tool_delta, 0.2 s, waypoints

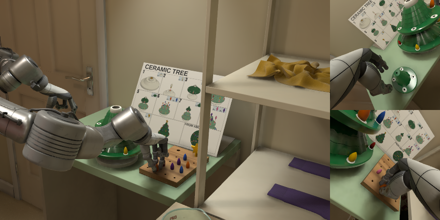R -14 616 1083, 17 98 -1, 51 -8 86, 4, tips 17 39 134, 26 59 136, 6 59 136, -11 46 62. L -370 546 1293, 1 100 0, -82 1 -57, 44, tips 14 -21 134, 25 -81 135, 7 -81 135, -11 -44 71. Base. Camera 655, 1 36 93, 100 -2 0

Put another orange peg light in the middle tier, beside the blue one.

R500501498500500500496t500507498i499496499m501498499r500500500 L500500500t500500500i500500500m500500500r500500500 B500500500
